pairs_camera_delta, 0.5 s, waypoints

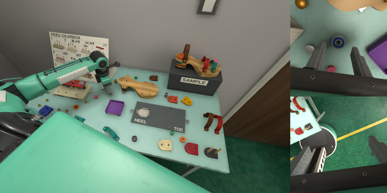R 569 -18 187, 0 62 79, 89 36 -28, 110. L -227 -51 810, 0 61 79, 42 72 -55, 48. Base. Head 27 52. Camera 659, 0 -61 -79

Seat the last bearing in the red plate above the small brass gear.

R: position x=+0 y=+0 z=+0 | L: position x=+0 y=+20 z=+25 rotation rx=+0.0 ry=+0.1 rz=+0.0 grip=-7 | base forward=+0 left=+0 turn_left=+0.0 | head pan=-0.1 tilt=+0.0
